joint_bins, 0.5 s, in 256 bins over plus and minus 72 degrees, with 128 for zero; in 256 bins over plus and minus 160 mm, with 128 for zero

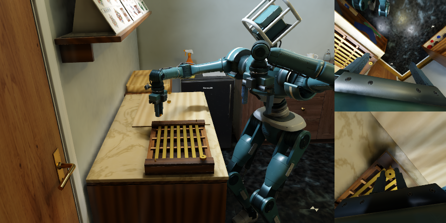R joints 78 37 -69 74 77 -100 -86, 561 -253 111, 1 0 -100, -87 -50 -1, 25. L joints 121 57 -94 102 -68 108 -132, 410 281 300, -1 0 -100, 0 100 0, 110. Torso joints 378. Base. Camera 1159 986 708, -43 -81 -39, -88 48 -4

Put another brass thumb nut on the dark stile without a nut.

126 129 123 128 129 134 128 0 128 128 128 128 128 128 128 255 127 128 128 128
